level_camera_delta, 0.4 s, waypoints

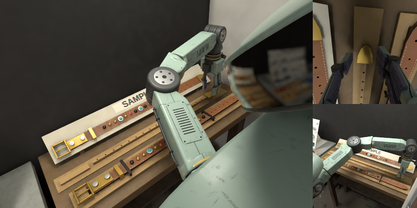R 200 538 806, 0 100 0, 66 0 -75, 50. Base. Camera 576, -5 60 80, 100 8 0

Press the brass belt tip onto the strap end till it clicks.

R500515501500501500500 B500500500
